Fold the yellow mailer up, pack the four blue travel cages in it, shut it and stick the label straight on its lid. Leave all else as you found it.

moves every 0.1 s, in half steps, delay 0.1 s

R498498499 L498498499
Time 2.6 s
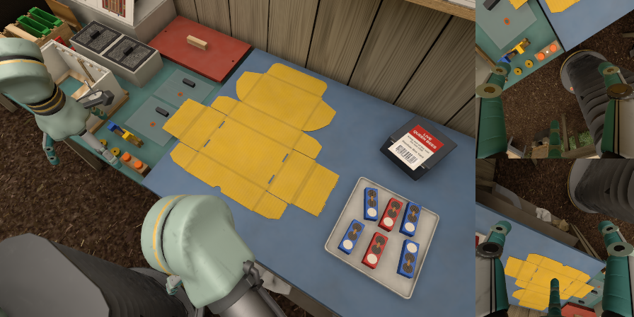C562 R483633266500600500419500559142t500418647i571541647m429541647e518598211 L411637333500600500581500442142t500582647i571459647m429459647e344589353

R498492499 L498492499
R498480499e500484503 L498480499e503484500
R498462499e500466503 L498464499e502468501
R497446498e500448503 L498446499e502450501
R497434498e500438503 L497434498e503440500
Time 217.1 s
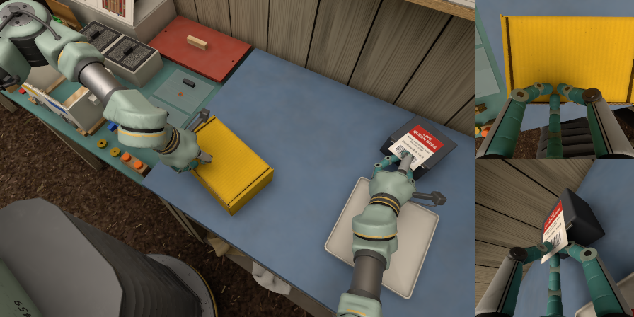C562 R592663331554524580487597480007t500488647i509505647m490506647e523624228 L467660334523595521593484467009t500513647i511494646m489494646e399587363

Ri496498500m505497500 Lm478493507
Rt500506497i494497496m506497496
Rt500513494i487493491m512493491
Rt500519491i481490485m519490485
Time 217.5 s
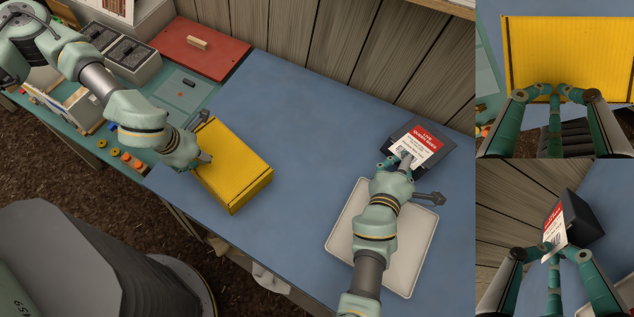C562 R591663331554524580487597480001t500488647i506502647m494503647e523624228 L467660334523595521593484467009t500513647i511494646m489494646e399587363

Rt500517491i481490485
Rt500517491i481490486
R494496498 Lt500502500i503499500m476492506
R492484497 L494492501t500504500i504498500m474490506
R491468496 L495474506m473490506
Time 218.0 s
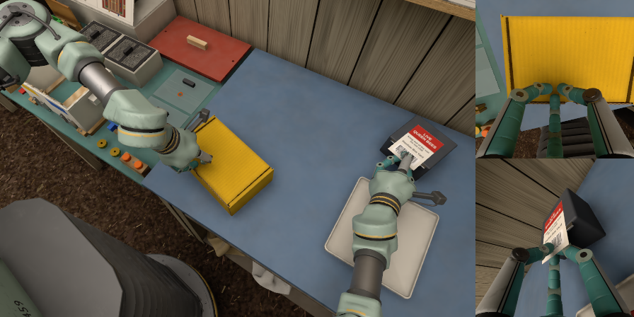C562 R592663331554524580487597480000t500491646i505502646m494502646e523624228 L467660334523595521593484467011t500514647i512493646m489494646e399587363

R485444494 L496452519494484501500m474490505
R481426489 L497440538490466500500m482491503
R476414485 L497436558486446499500m496496500
R475418484 L499442572483436500500m515505497
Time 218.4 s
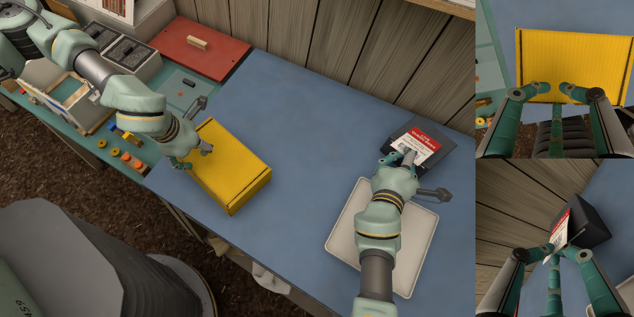C562 R590654330554524580487597480000t500491646i505502646m494502646e526616224 L467653337521596520596484478033t500517647i515492646m464484652e397583364

R461442499502500501500 L501454580480430500500m520507495
R447470518504500501500 L503462584480428500500m518507495
R428494537506500502500 L502470588480428500500
R416498547508500503500 L501474590481428499500
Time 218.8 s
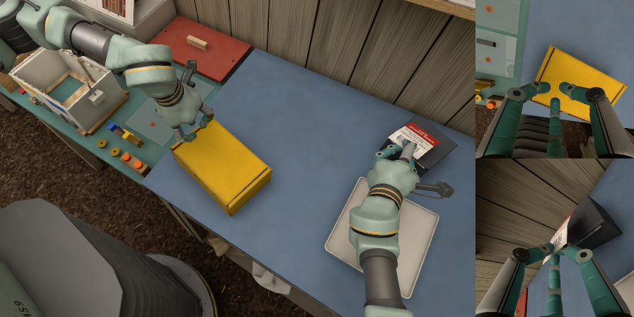C562 R583646330554523581487597481000t500491646i505502646m494502646e530605220 L467645351513598516597484521020t500517647i515492646m482490647e393581365

R403496548508502506500 L500478584481428499500
R391496546508502506500 L499484576481430499500m501500500
R382496542505502506500 L498488553486448499500
R375498537505502506500e490514537
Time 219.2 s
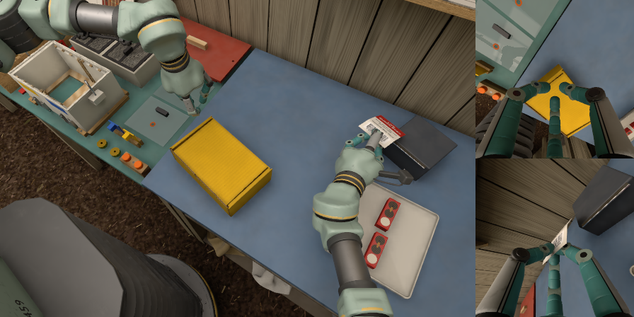C562 R567646338555521581483598486000t500491646i505502646m494502646e529607224 L467642365509599508579488560018t500517647i515492646m485491646e391582366

R369496530502502507500
R362496522501502508500 L498498499500498500500
R358498514498502509500
R356498506497502508500 L498498499
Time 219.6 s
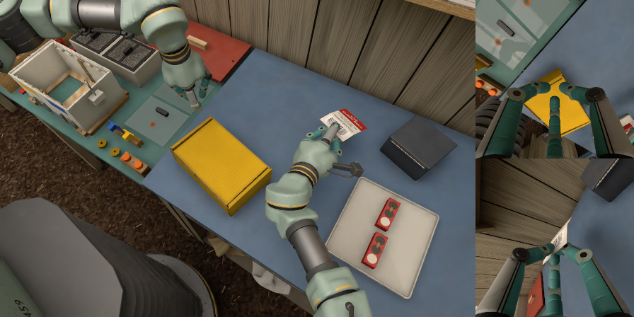C562 R545646343554523581479597487000t500491646i505502646m494502646e527610229 L467642367508599507574490566018t500517647i515492646m485491647e391582366

R356498496492500507500
R358496487491498506500
R361496479489496504500e479528539
R365496475490496503500e478528541
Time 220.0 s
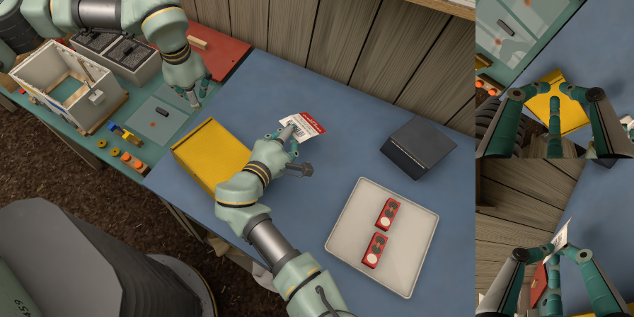C562 R521646342553528580475595483000t500491646i505502646m494502646e524615235 L467642367508599507574490566018t500517647i515492646m485491647e391582366

R372498468490494500500
R379498463488494499500
R389498458488492496500
R399496458489490494500
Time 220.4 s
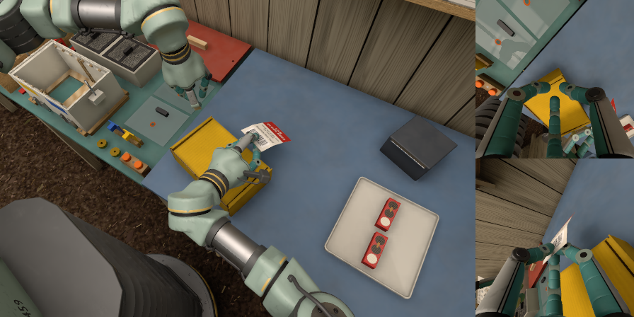C562 R499646337550534580475594476000t500491646i505502646m494502646e520620241 L467642367508599507574490566018t500517647i515492646m485491647e392582366

R412496457492490494500
R420498461492490494500
R431498462494490495500e479526515
R441498466495490494500
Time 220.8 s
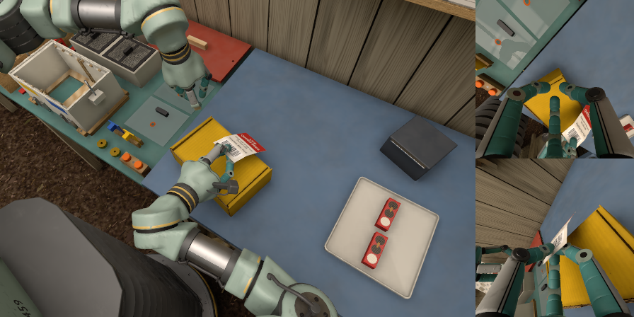C562 R484646330547537580479593470000t500491646i505502646m494502646e515628244 L467642367508599507574490566018t500517647i515492646m485491647e392582366

R461496476
R478498486
hold
hold
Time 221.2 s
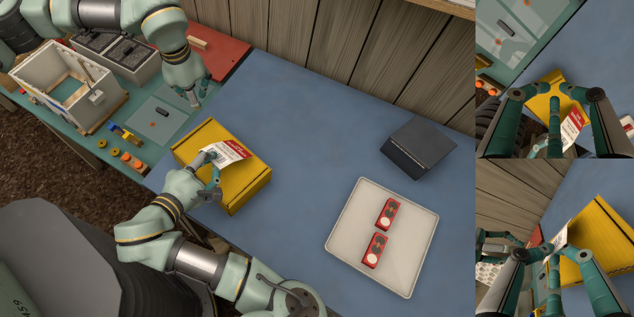C562 R477646326545537582483593467000t500491646i505502646m494502646e513632246 L467642367508599507574490566018t500517647i515492646m485491647e392582366

hold
hold
R500498497
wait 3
R498502496507500508500 L510498483
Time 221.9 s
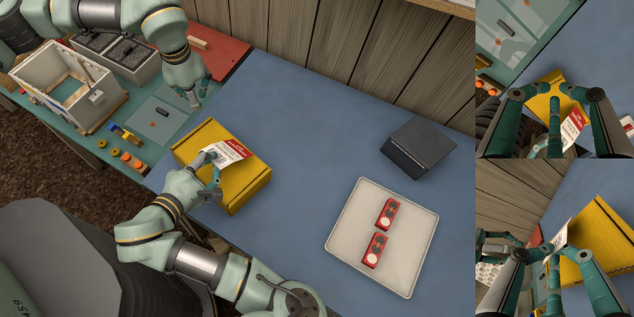C562 R478646326545537582483593468000t500491646i505502646m494502646e513632246 L467642367508599507574490566018t500517647i515492646m485491647e392582366

R498506493515500513500 L525500466
R498512493515500513500 L542504446
R498516493 L551506434
R495524494 L557510426
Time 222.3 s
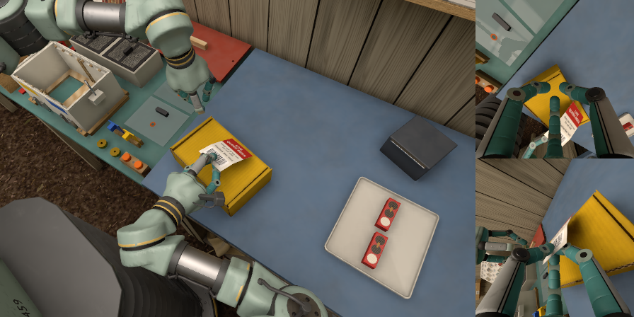C562 R477647325543534584477594473000t500491646i505502646m494502646e513632243 L470642363508599507574490566018t500517647i515492646m485491647e395582364

R492530491 L561514421500498500500
R488532489 L561522421
R488530489 L560528422
R490528490 L554536430
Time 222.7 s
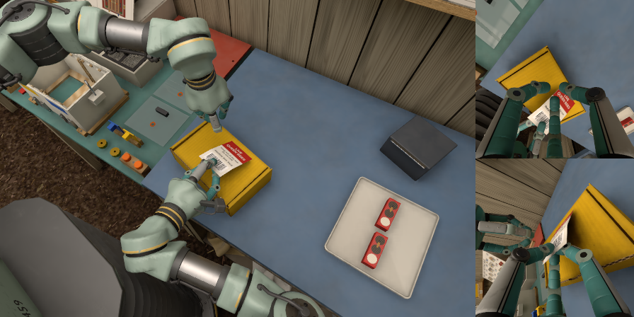C562 R477652324542534584477594474000t500491646i505502646m494502646e512635241 L481645351507599507574490567018t500517647i515492646m485491647e407584358

R492524494 L546542442501498498500
R494520495 L530546460e537544470
R494516498 L516544475
L506540489
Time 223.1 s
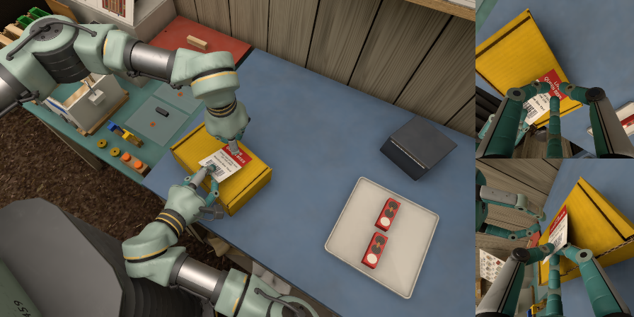C562 R475657323542534584476594474000t500491646i505502646m494502646e511638240 L490652340508599507573490567018t500517647i515492646m485491647e416589352

L501536496
L498532499
L497526498
hold
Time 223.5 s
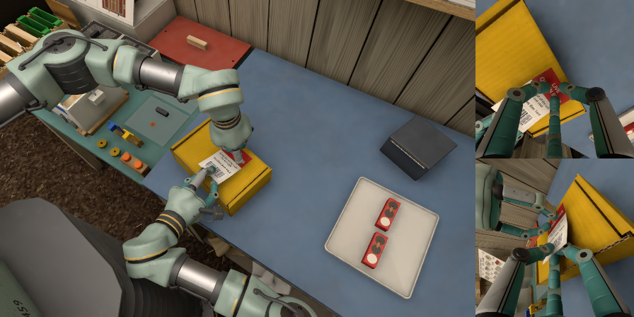C562 R475659323542534584476594474000t500491646i505502646m494502646e511638240 L491659339508599507573489568018t500517647i515492646m485491647e418594350

L496512499
R497498498
Li500498502
Lm499499502
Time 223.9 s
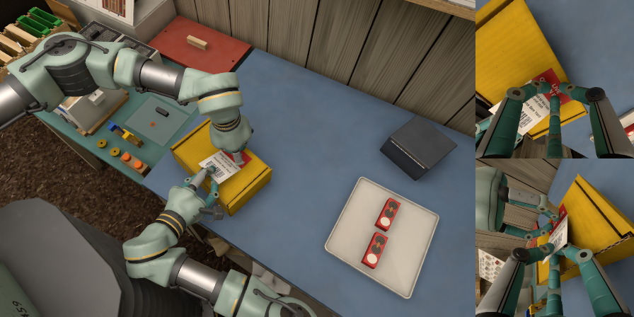C562 R475659323542534584477594474000t500491646i505502646m494502646e511638240 L491660338508599507573489568017t500517647i515493646m486492646e418595350

Rt500513492i484491488m516492489
Rt500510495i488494492m511494493 Li501497502m499498502
Rt500507496i491495494m508496495 Lm498498502
R495496496t500505497i493497496m506497496
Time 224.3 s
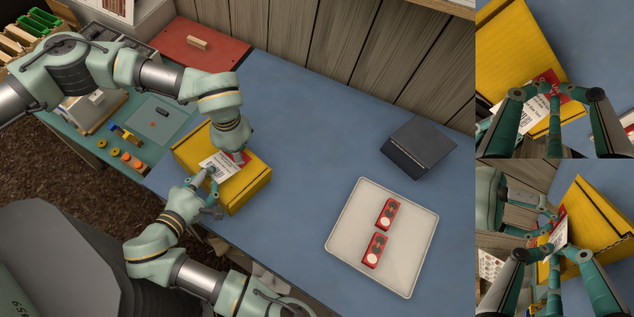C562 R475659323542534584477594474000t500491646i505502646m494503646e511638240 L491659339508599507573489568016t500517647i514493646m486492646e418595350

R492496494t500504498i495497497m505498497
R487494491t500504498i496498498m504499498 Li501496502m498498502
R483492485t500503499i497498498m503499499
R479490482t500502499i497498498m502499499
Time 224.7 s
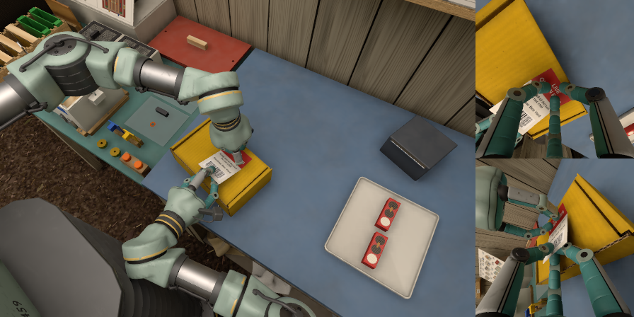C562 R475659323542534584477594474000t500490646i506503647m494504646e511638240 L491659339508599507573489568017t500517647i514492646m486492646e418595350

R478488479m501499499 Li502497502m497499502
R477488478t500501499i495498497e490514503
R477488481m500499500 Li504500502
Ri495498497
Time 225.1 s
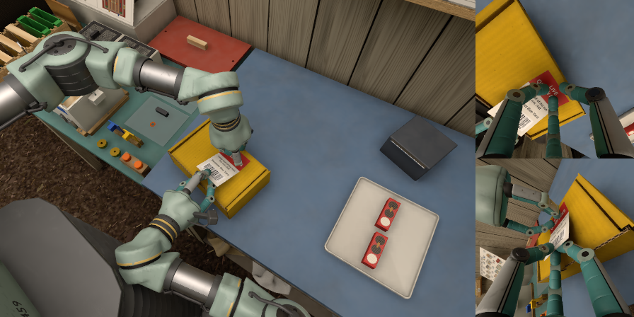C562 R472657320543534584477594474002t500490646i509505648m494505646e509641239 L491659338508599507573490568018t500517647i513488647m487489647e418595350

R487492491 Lm496503502
Ri494497497 Li505502502
Lm495504501
Li505503502
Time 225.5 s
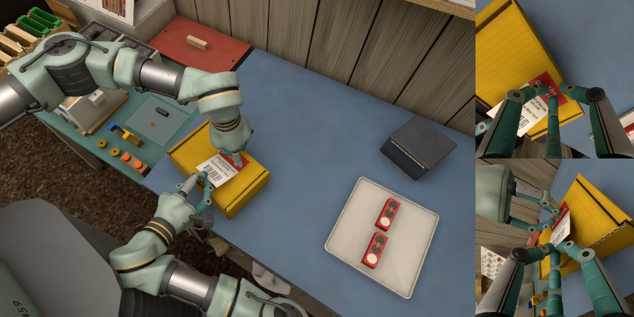C562 R471657319542534584477594474003t500491646i511506649m494504646e508642240 L491659338508600506573490568018t500517647i512488647m487489647e418595350

R495496496499500502500t500502499i492495495m502498498 Li506504502m494504501
R494490495488500506500t500508496i484491490m510494493
R492484494483500510500t500509496i483491490m510493493 Li507504502
R491486496484500508500t500509496i483491489m510493493 Li508505502m495502502
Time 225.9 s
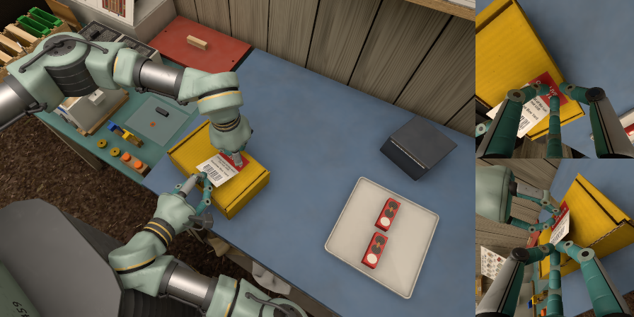C562 R471656318542535584476593473000t500492645i509504648m495504645e508642240 L491659338508599507573490568017t500517647i512489646m486492646e418595350

Rt500509496i484493490m511492493
Rt500510495i484492489m512492492 Li509504502
Rt500511494i482491488m513491491
Ri481490487m515491490 L500498500500500500500m494500502
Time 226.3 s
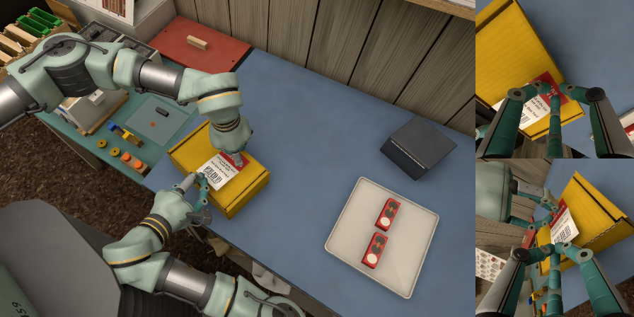C562 R469655318541542581473590466000t500493645i507503647m496504645e507643241 L491659338508599507573490568016t500517647i514493646m486493646e418595350

Rt500512493i480490486m516490489
Rt500513492i480489485m516490488 Li507500503
Rt500514492i479489484m517489487 Lm496498502
Ri478488483m518489486 Li504499502
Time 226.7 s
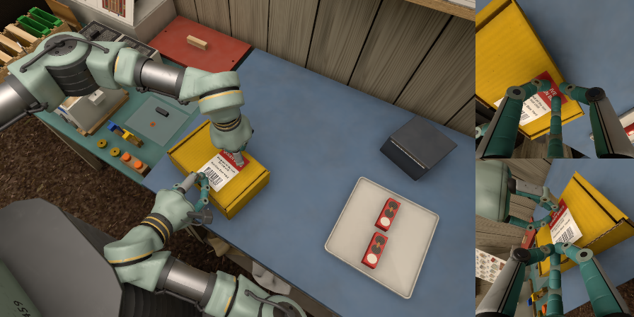C562 R470655318541543581473590466000t500493645i507503647m496504645e507643241 L491659338507600506573490568020t500517647i518494647m483494647e418595350

Rt500512492i480489484m517490487 L494502501i503499501m498498501
R497494498499500502500t500506496i487493491m509494494 L495508504i502498501m499497501
R495488496495500504500t500499499i496498497m501500499 L494516508m500497501
R494476498486500509500t500499500i497499498m500500499 L494518508503500500500i501497501m501497501
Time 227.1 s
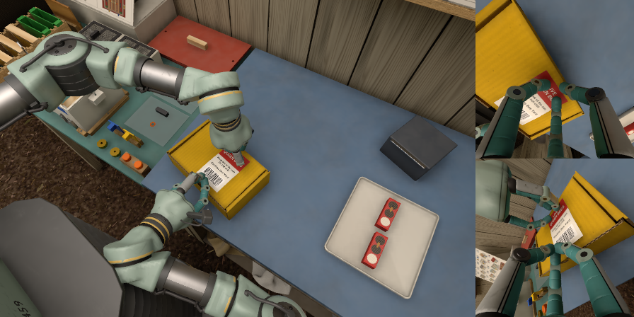C562 R470655318541543581472590466000t500493645i507502647m496503645e507643241 L491659338508599507573490568021t500517647i518494647m482493647e418595350

R497464500472500514500 Li501497501m502497500
R508454499468500516500t500496501i501501499m497502501 L494512505i500496501m503497500
R523448492469500515500t500485501i512507500m486508502 L494500505
R547448480476500512500t500479501i522513500m477513502 L490492500i500496502m503497501
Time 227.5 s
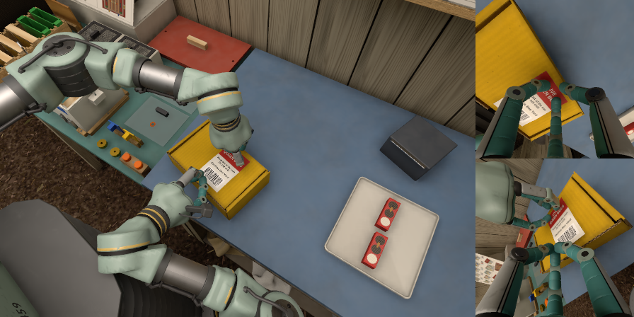C562 R470650317537555575466583456001t500491645i508503647m494505645e505643244 L491659338509599507573489567020t500517647i517493646m482492647e417595350

R564446468477500511500t500477501i523514501m477513501 L485484494m503497501
R580448455477500511500t500485500i515510500 L473486480i500497501m503498500
R588450448477500511500m493504500 L461490466500500500500i499499500m501501500
R593456444477500511500t500498500e564434413 L462508467i499501499m500502499
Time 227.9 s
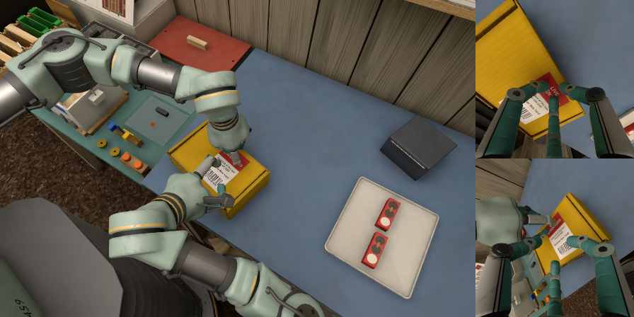C562 R480642313533567566461574445051t500466647i529516647m471517647e514633242 L489658338508599508573489567020t500517647i516490648m485489648e416594352

R598460445479500512500e550448405 L475522477i499502499
R595466448479500512500m500499500e538458409 L489526492i499502499
R590470452479500512500t500501500i499500500e531458418 L496518499
R578478458477500511500e524460438 L497508500
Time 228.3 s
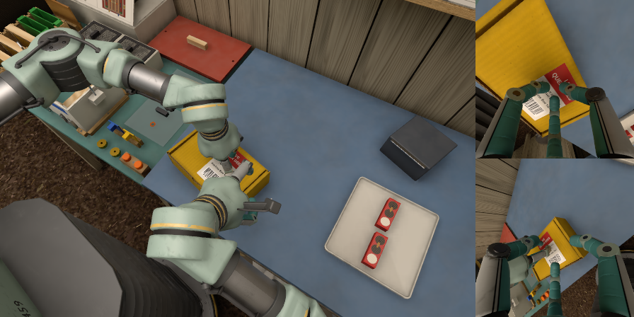C562 R496636304528577557457563436056t500464647i531517646m469518647e524622227 L485659333508599508573489568018t500517647i515492646m486492646e414595353

R565482466477500511500e518464456 L499496502
R543488479483500510500 L495488496
R520490490 L486482489
L469484475
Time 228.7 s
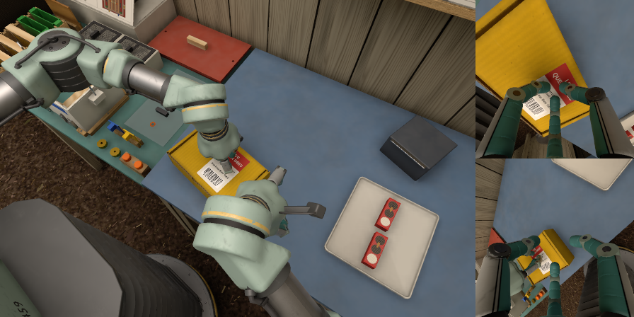C562 R509633297523586546453551428055t500465647i530517646m469518647e528615218 L485659333507599507573490568018t500517647i515492647m485492646e414595353

L452490460
L456508462
L469524475
R500498500 L487530491
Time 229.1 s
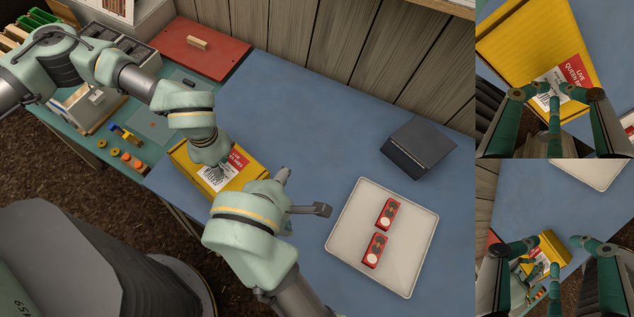C562 R509633297522586545452550428055t500465647i530517646m469518647e528614217 L479658328508599508573489567018t500517647i515491647m485491646e411594355

L497520498
L498516499
hold
Li500498501
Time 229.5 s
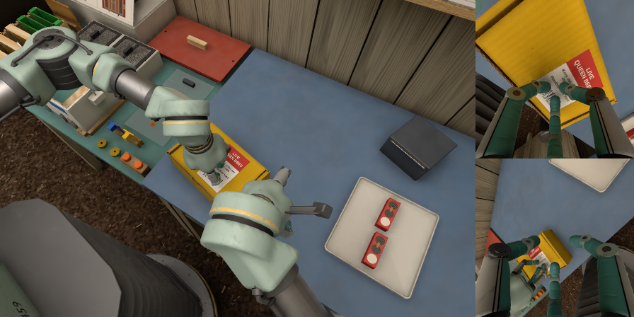C562 R509633296522586545452550428055t500465647i530517646m469518647e528614217 L477660327508599507573489568017t500517647i515493646m486493646e411596355

Lm499498502
Li500497502
Li499497502
Lm498497502
Li499496502m498497502
R498498503498500499500
Li499496502m498497502
hold
